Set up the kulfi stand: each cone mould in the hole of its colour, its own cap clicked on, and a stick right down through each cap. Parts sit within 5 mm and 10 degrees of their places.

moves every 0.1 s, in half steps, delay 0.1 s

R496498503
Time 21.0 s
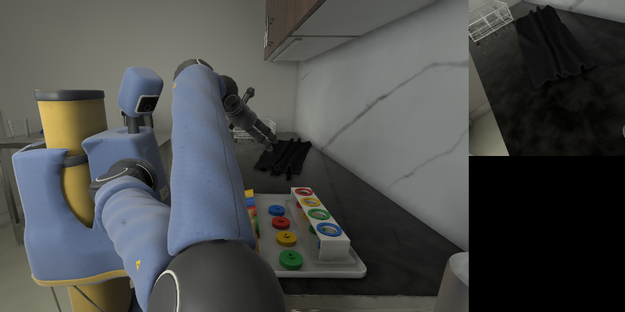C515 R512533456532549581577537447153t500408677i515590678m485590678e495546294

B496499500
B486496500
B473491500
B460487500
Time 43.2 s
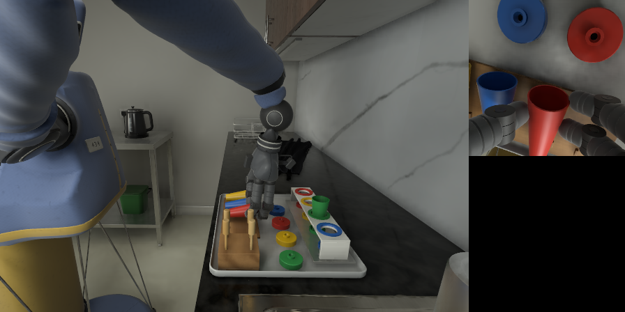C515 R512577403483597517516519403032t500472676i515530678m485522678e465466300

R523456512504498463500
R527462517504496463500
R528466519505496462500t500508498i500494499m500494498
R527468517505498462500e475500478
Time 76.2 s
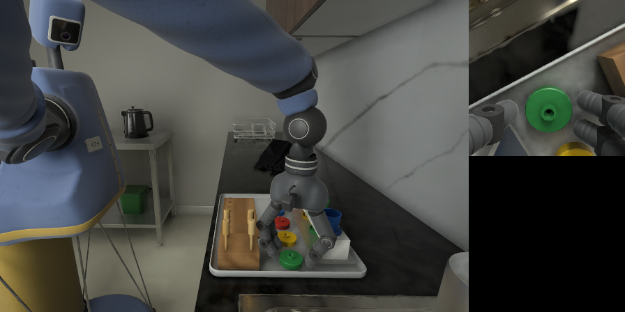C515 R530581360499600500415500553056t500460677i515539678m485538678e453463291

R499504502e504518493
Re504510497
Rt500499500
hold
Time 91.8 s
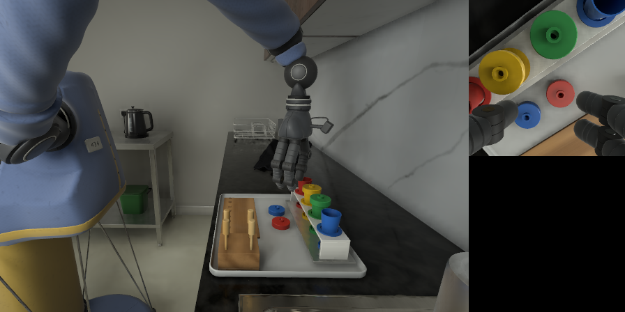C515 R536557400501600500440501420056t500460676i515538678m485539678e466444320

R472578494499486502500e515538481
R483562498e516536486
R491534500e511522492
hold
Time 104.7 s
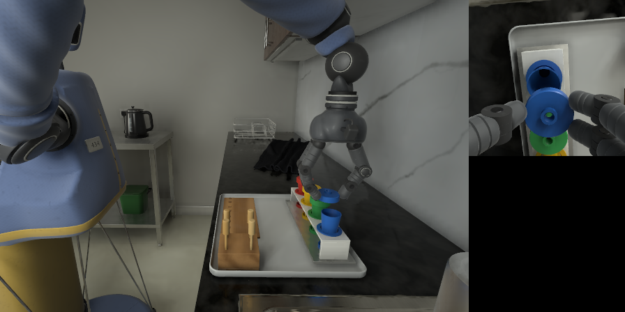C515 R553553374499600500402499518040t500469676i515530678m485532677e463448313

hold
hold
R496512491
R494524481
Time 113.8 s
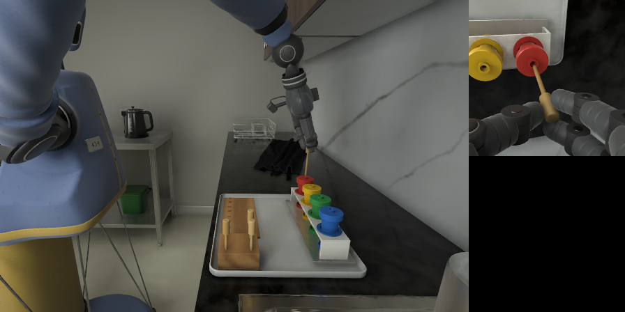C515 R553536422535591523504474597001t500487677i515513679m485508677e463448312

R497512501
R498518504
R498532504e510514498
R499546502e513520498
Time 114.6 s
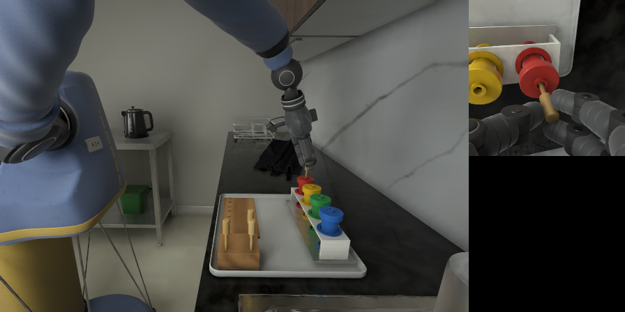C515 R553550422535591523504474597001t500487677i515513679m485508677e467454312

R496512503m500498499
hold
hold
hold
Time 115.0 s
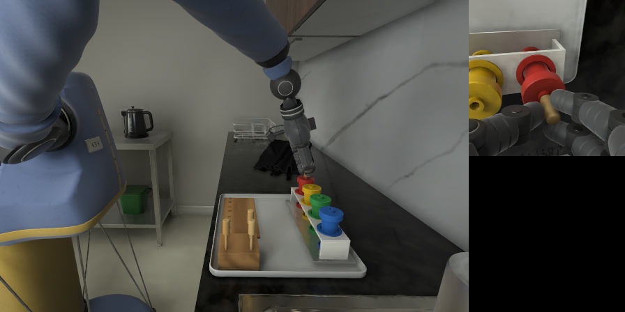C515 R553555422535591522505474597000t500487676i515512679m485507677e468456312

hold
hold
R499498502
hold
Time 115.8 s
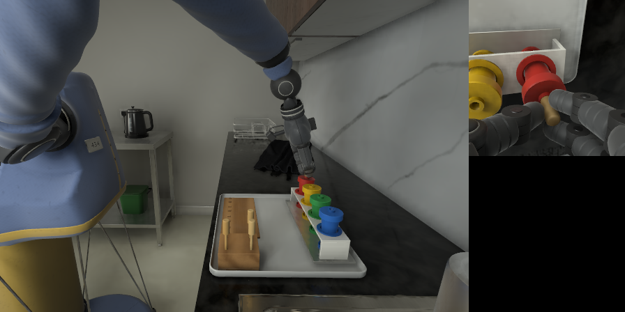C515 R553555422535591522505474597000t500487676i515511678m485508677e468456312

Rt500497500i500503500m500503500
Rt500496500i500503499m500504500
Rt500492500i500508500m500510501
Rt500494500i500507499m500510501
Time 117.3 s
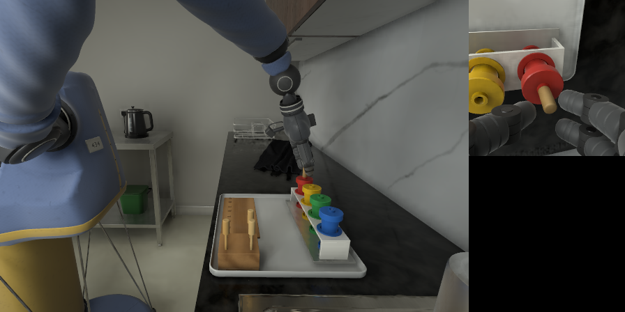C515 R552550421536591523505474597020t500478677i515521678m485520678e466455310

R430476427500502500500e434512424
R427488420e432522423
R427496420499502502500
R428500423
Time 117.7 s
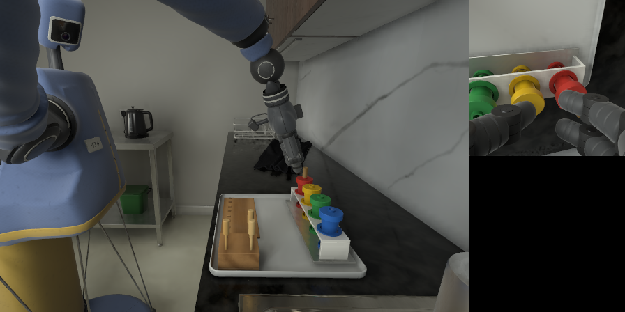C515 R540545409536590522505474596020t500478677i515521678m485520678e452456295

R428504423496504503500
R426506422e427544428
R428508423499502502500e421552427
R427512420499502502500e419564427
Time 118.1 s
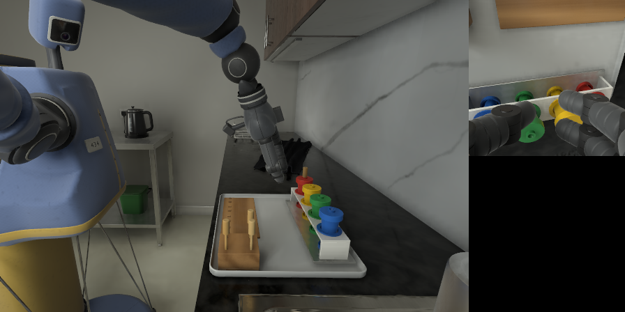C515 R523546389537591521507475596020t500478677i515521678m485520678e437464279

R429514421e422570434
R428516423498504504500
R428518423
R429520424497502501500
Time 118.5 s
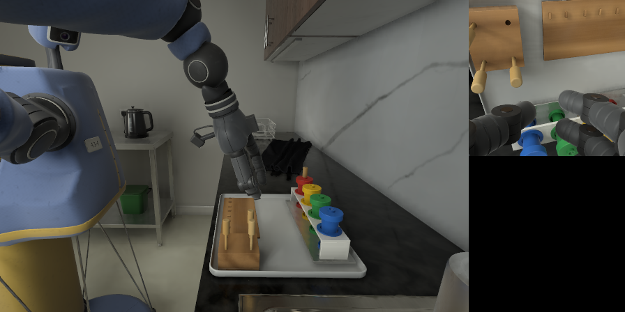C515 R510549374537591521508474596020t500478677i515521678m485520678e419478265

R438520433497502501500
R450516449
R470510471
hold
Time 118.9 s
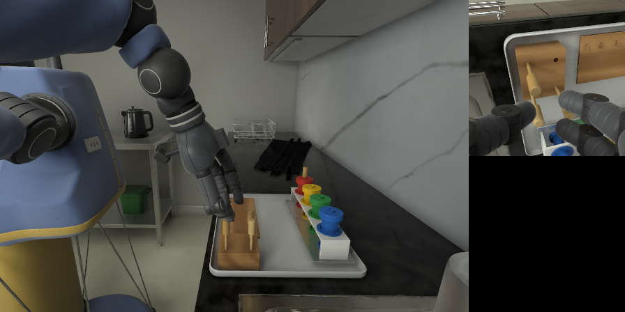C515 R495554358537591520510475596020t500478677i515521678m485520678e404497255

hold
hold
R503516504
R507532504
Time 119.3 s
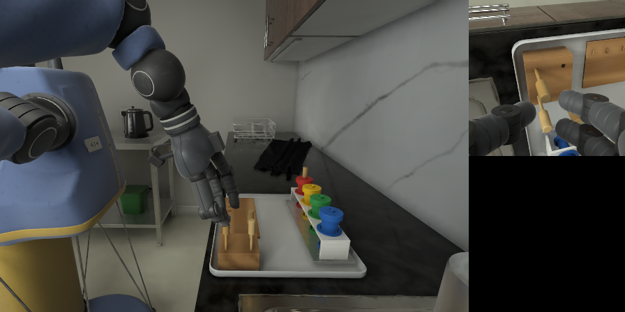C515 R494555357537591519510475596020t500478677i515521678m485520678e404499255

R507536504499500502500
R501526503
R496512503
hold
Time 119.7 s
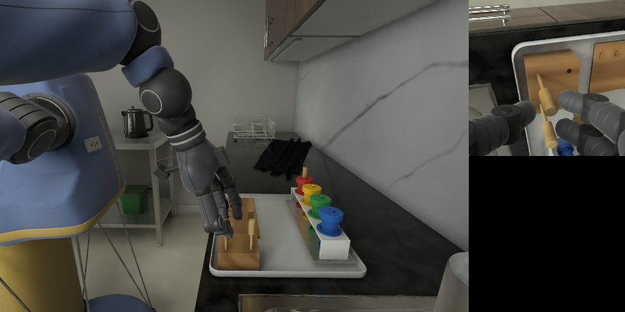C515 R496562357536592519511476596020t500478677i515521678m485520678e405500255

hold
hold
Rt500505500i500495500m500497501
Rm500496501
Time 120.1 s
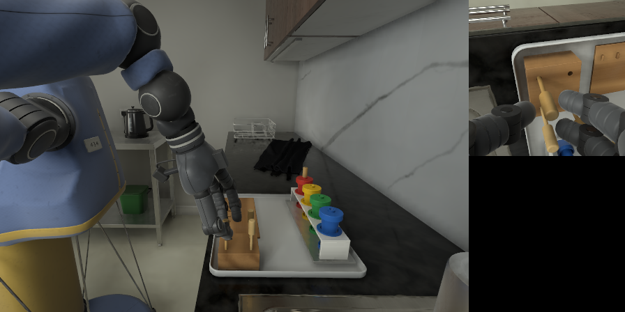C515 R496562357536591519511476596020t500478677i515520678m485520678e405500255

Rt500505500i500494500m500495500
Rt500505500i500494500m500494500
Rt500505500i500494500m500494500
Rt500502500i500498500m500494500
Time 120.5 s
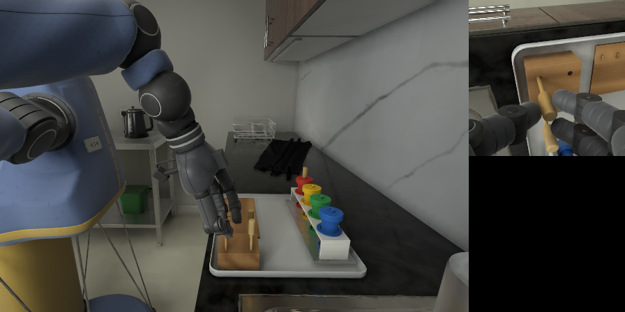C515 R496562357536591519511476596008t500484677i515514679m485514678e405500255

R498498504t500500499i500499499m500494499
Rt500503499i500496498m500498499e490500497
Rt500506498i500494498m500498499
Rt500507498i500494498m500499499
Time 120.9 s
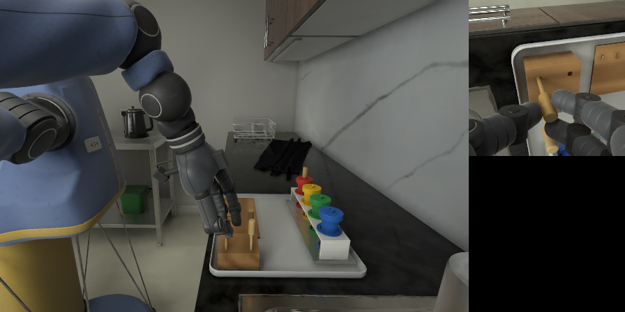C515 R496562357536591519511476596005t500484677i515514679m485509678e404500255

hold
Rt500505498i500493498
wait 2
R499472502
R499448502
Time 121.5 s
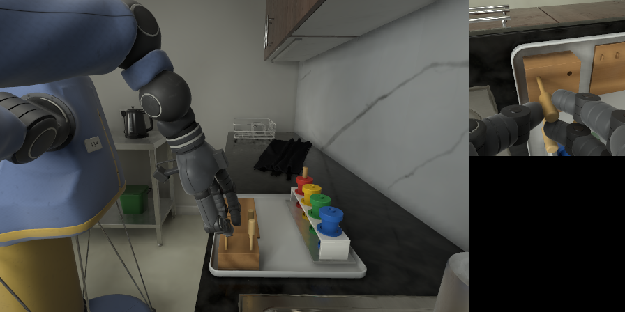C515 R496562357536591519511476596002t500486677i515514679m485508677e404499255

R500428504
R502420508
R519410519
R536410535e531422528
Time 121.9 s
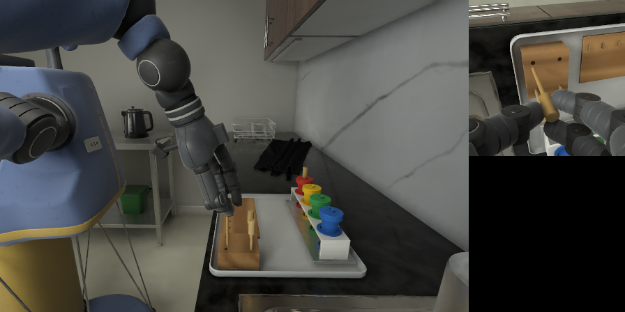C515 R496549358536591519511476596002t500486676i515514679m485508677e405493256

R552426550e543412539
R566446562e554416547
R574468569e563426552
R578480571501502498500e567438554
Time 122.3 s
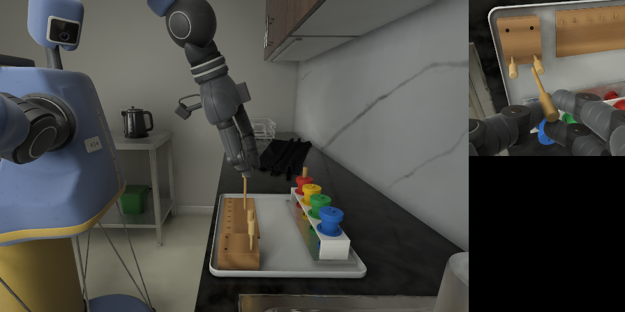C515 R507534367535592519511476597002t500486676i515514679m485508677e416474265

R580490572e570450555
R577498573e569458557
R579502573e570464560
R580504572e572472561
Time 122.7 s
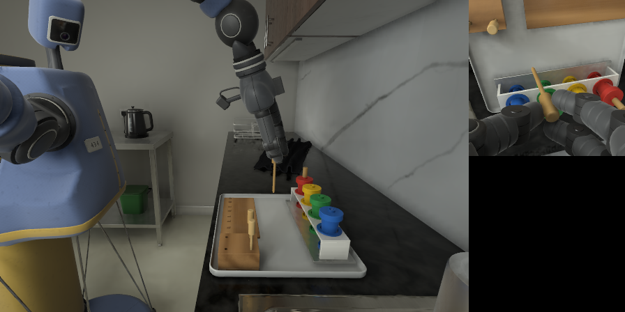C515 R524532382535592518512476596002t500486676i515514679m485508677e432459279

R581506570e571478563
R579506569e568482563
R570508560
R557506546
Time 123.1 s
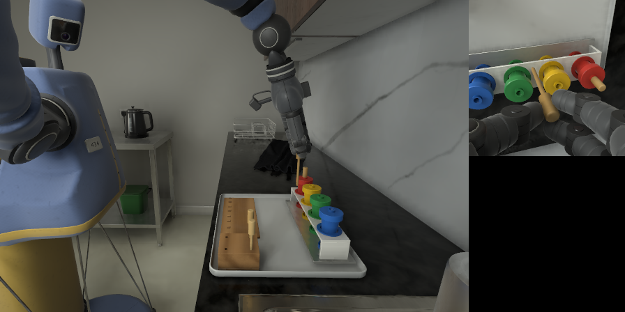C515 R542533397535592518512476596002t500486676i515514679m485508677e447452294

R532504526
hold
R497496501
hold
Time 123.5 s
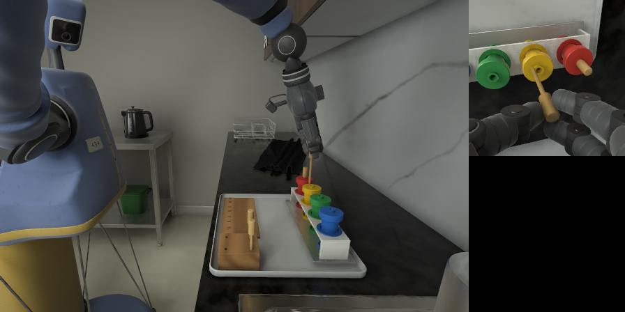C515 R550535403535592519512476596002t500486676i515514679m485508677e454451300

R500498504501502498500
R507500508500504500500
R514502512502508501500
R514504512504512502500
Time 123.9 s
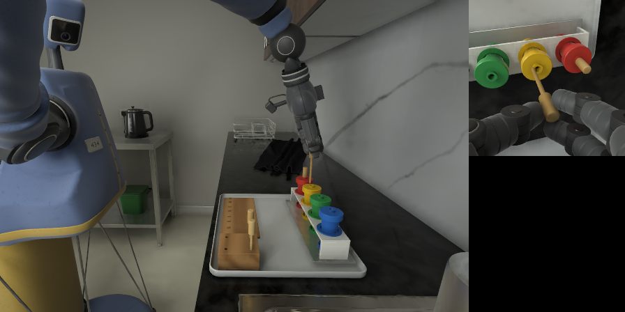C515 R551535404536591519513475596002t500486676i515514679m485508677e455451301

R511508506505516503500
R504508500505512503500t500504499i500492497
R500510500502506501500e503506499
R497510501500502500500
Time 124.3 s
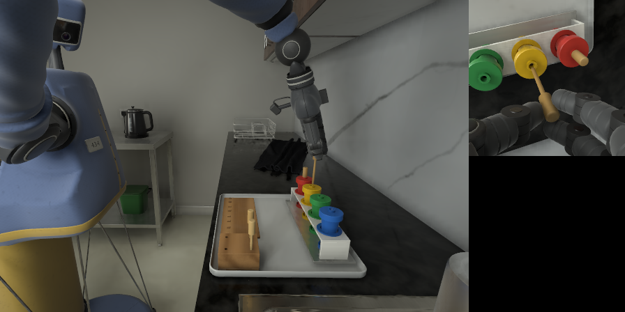C515 R553537405536592518522473594002t500486676i515514679m485508677e457452303

R498512504
R498528504
R497546501
R497558501e514528491
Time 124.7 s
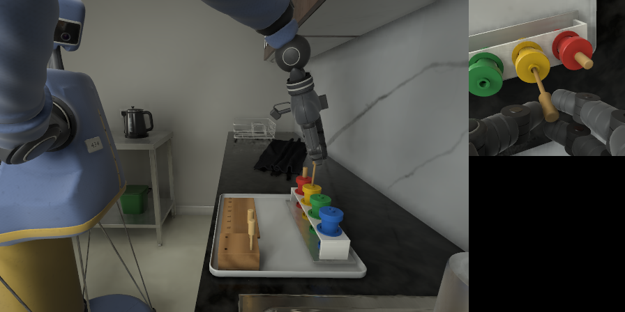C515 R553541405536592518523473593003t500486677i515514679m485508677e458453303

R497558501e513526493
R496546503
R496532503
R496514503
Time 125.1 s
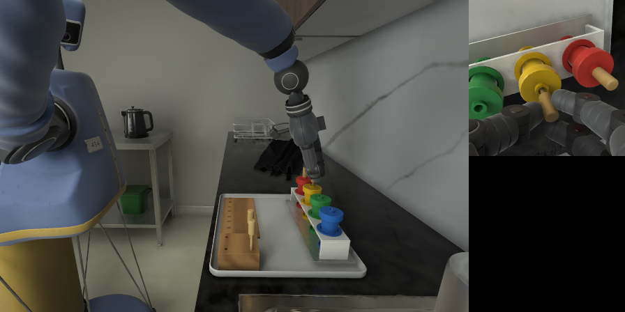C515 R554553405536592518523473593003t500486677i515514679m485508677e461458302

hold
hold
R499498502
Rt500502499i500496499
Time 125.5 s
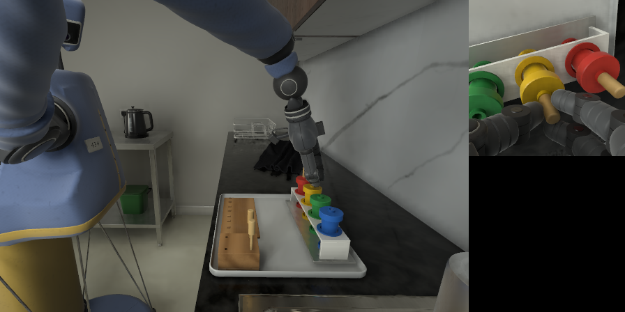C515 R553555405536592518523473593002t500486677i515513679m485508677e461459301

R499500502t500499500i500499500
Rt500498500i500502500m500502500
Rt500497500i500503500m500503500
Rt500496500i500504500m500505500
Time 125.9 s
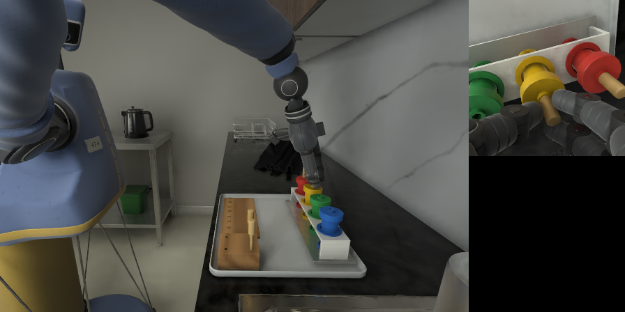C515 R553555405536592518523473593004t500485677i515514679m485508677e462460301

Rt500493500i500507500m500509501
Rt500495500i500505499m500509501
Ri500503499m500507501
hold
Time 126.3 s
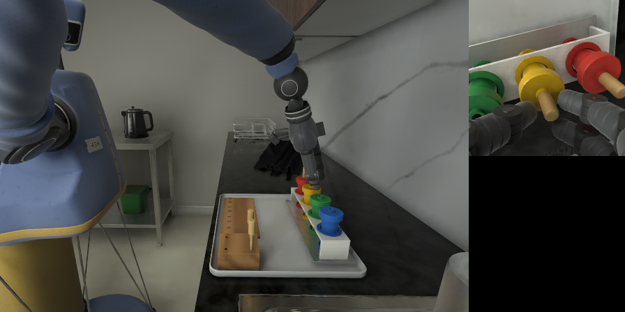C515 R554555405536592518523473593018t500478677i515520679m485517678e462460301

R496488500m500502500
R490468497500498500500
R475454487500492500500
R453460468498480499500e451502451
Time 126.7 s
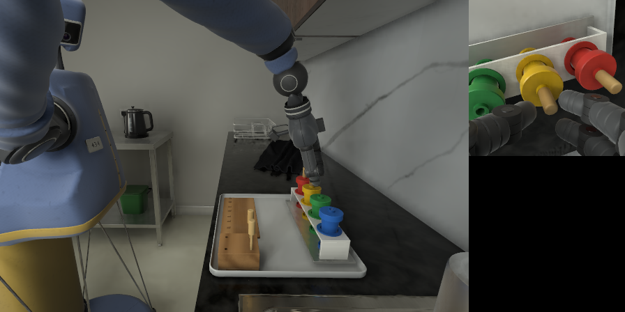C515 R552552404536592519522473594020t500478677i515521678m485520678e460459301

R439476452499468497500e436518432
R437490448501464498500
R439500449500462500500
R441504453498462499500
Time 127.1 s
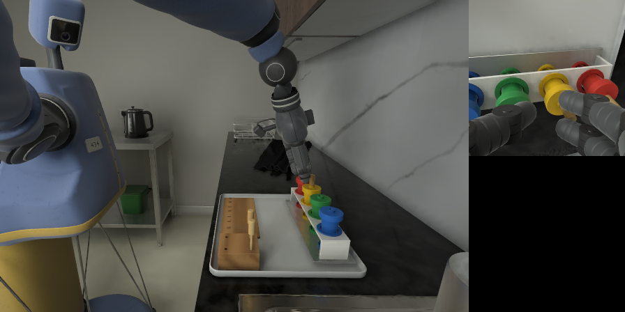C515 R542548395533591525503473596020t500478677i515521678m485520678e448462288

R445506455498464499500
R445506455498462499500e444540448
R445506455498462499500e446538453
R443508454498464499500e447542454
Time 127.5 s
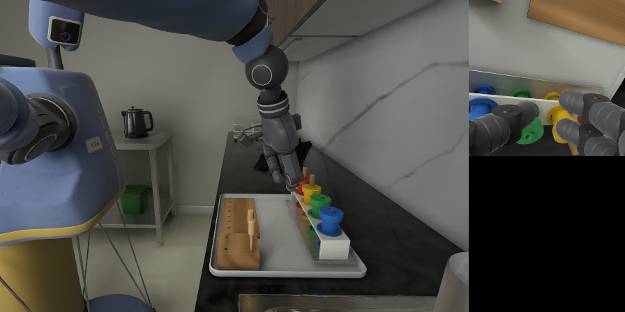C515 R529549384526591533473474593020t500478677i515521678m485520678e436470276

R442510451500464500500e448546457
R440510450499464502500
R440510450497464501500
R445510455498470499500
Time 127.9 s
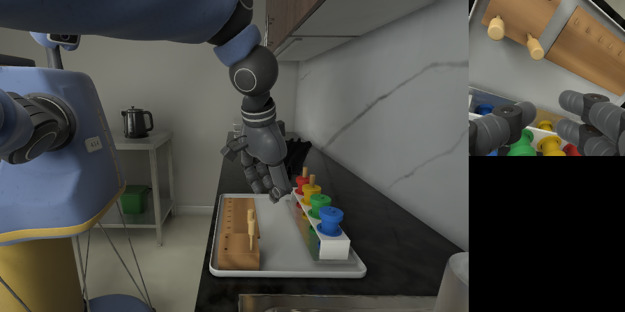C515 R516552373517591538449475582020t500478677i515521678m485520678e424479266

R457506466498478499500
R475502482499488502500
hold
hold
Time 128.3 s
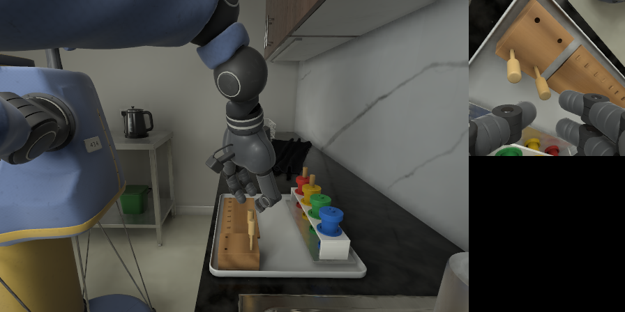C515 R509554367513591540438476575020t500478677i515521678m485520678e417487261

hold
R500518504498500499500
R502536510
R502540510e504508500
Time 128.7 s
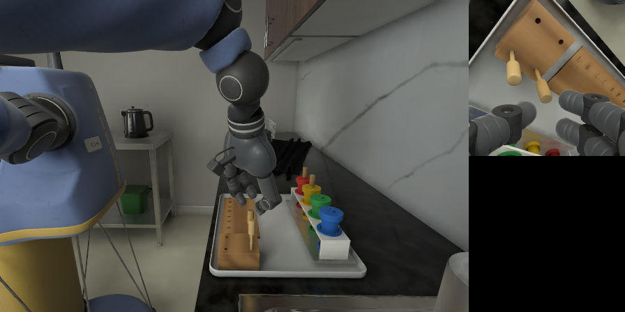C515 R509557368512591539438476575020t500478677i515521678m485520678e418487261

R500528504
R496512503
hold
R497498501
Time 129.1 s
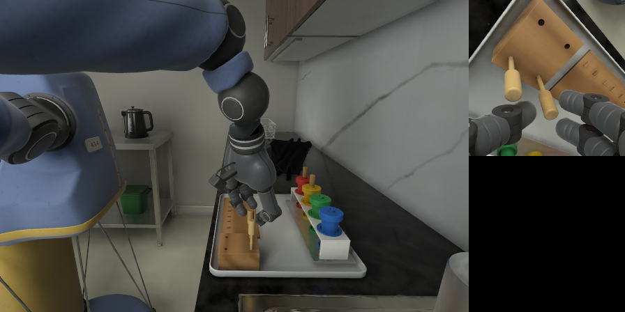C515 R509562369512591539438476575020t500478677i515521678m485520678e419488262

hold
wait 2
Rt500506500i500495500m500495500
hold
Rt500506500i500495500
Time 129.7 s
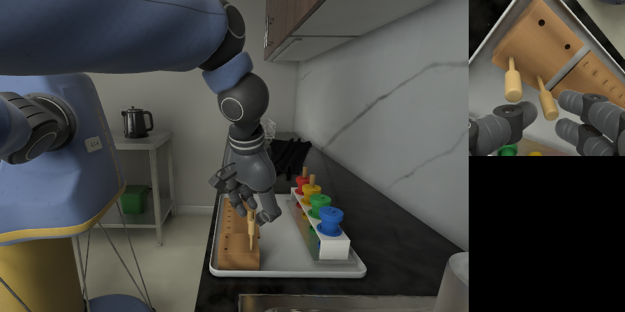C515 R509562368512591539438476575018t500479677i515520678m485520678e418488261

Rt500506500i500495500m500495500
Rt500506500i500495500m500495500
Rt500501500i500499500m500495500
Rm500495500
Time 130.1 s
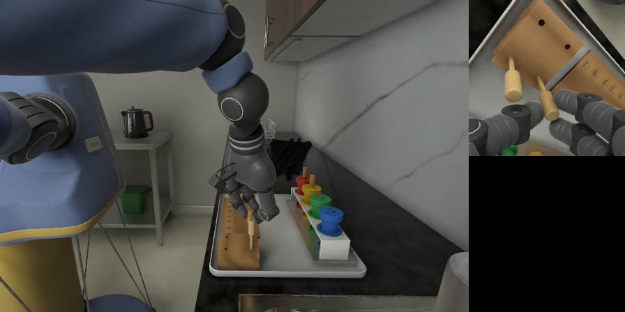C515 R509562368512591539438476575006t500486678i515516679m485513678e418488261

Rm500495500
Rt500505498i500496498m500499499
Rt500508497i500494498m500499498
hold
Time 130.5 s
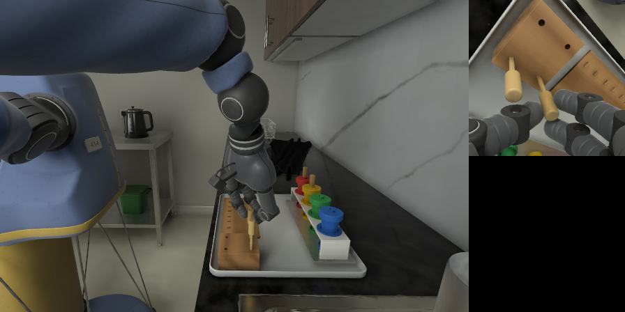C515 R509562368512591539438476575003t500486677i515516678m485508678e418488261

Ri500494498
hold
Ri500493498
hold
R499482502
R499460502
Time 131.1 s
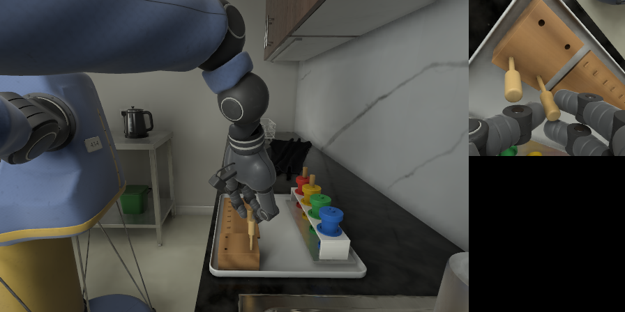C515 R509562368512591539438476575002t500488677i515516679m485508676e418488261

R502440505500504500500
R509432509497514501500
R524432515497524501500e510462515
R542442522500532500500e518458521
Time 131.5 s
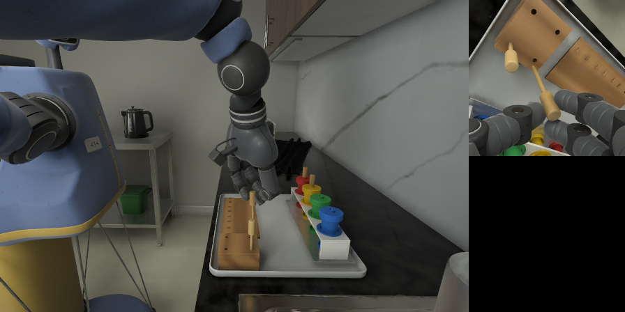C515 R511550369514591538444476579002t500488677i515516679m485508676e419484263

R552452525500538500500e525458525
R553460528500540500500
R553466528498540499500
R553470528499538497500
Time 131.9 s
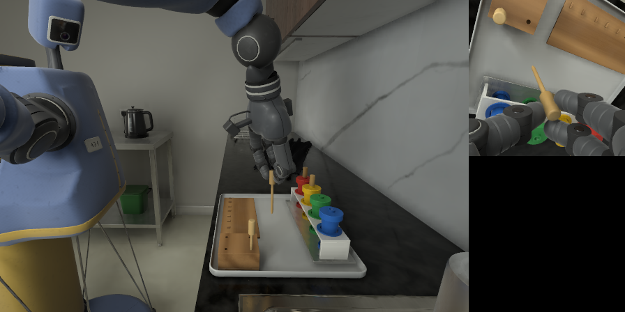C515 R523541374523592533467476591002t500488677i515516679m485508676e425474269

R553472528501538498500
R554474526501540498500e537460540
R559476529498540499500e542456545
R562480533499538497500e549458553
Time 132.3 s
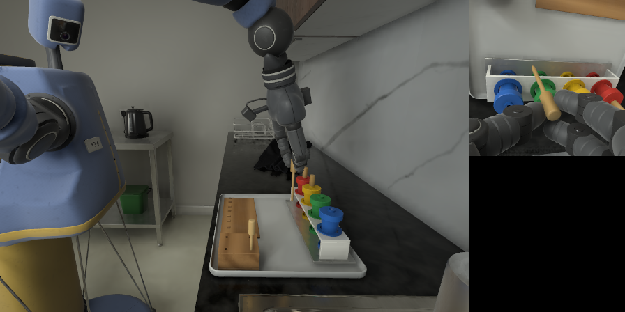C515 R535536379532592524495476597002t500488677i515516679m485508676e434465277

R562490533499536497500
R557498528499532497500
R542500520500522500500
R518500509500510500500
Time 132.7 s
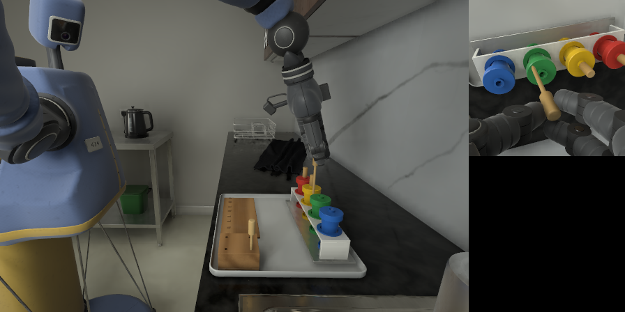C515 R547534385537592516517476596002t500488677i515516679m485508676e445456289

hold
R495496502
hold
hold
